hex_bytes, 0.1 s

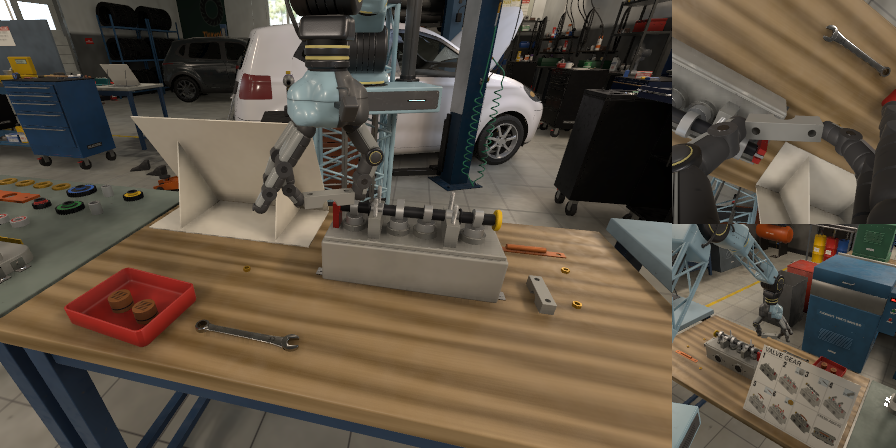R -12 197 487, 0 100 -1, -97 0 -25, 75, tips 0 -50 176, 30 108 170, 0 48 178, -30 95 176. Base. Camera 394, 0 47 88, 100 0 0

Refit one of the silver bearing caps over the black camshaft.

7DB78A7E48038076C99A1800800800800800800800800800800800800800800800
